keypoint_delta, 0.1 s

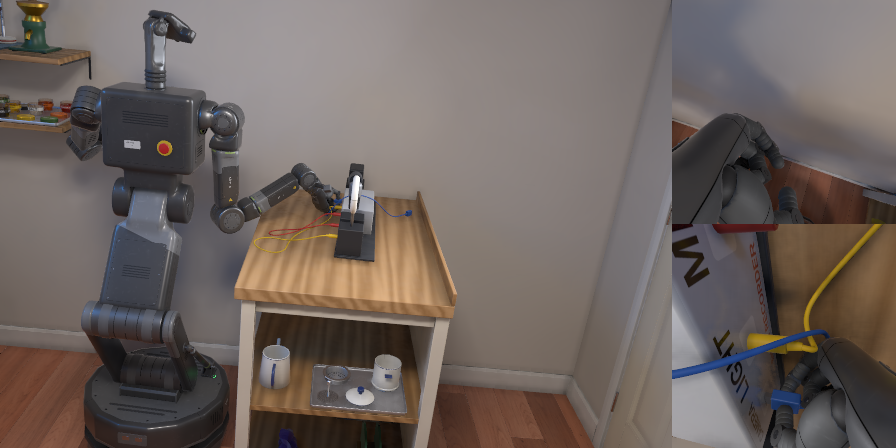R 86 756 2271, 71 8 70, -7 100 -4, 0, tips 15 36 106, 18 58 110, 6 45 63, -10 43 56, -22 41 51. L -596 651 2468, 54 84 -5, 58 -41 -71, 10, tips 17 -29 106, 17 -65 108, 6 -43 74, -10 -40 66, -22 -39 60. Base. Camera 812, 3 35 94, 100 -9 0

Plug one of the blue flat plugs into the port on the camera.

R506499499500503500500494500t506526481i507472478m500500500r500500500l500500500 L501500500503498497498502504t500500499i500500500m500500500r500500500l500500500 B500500500
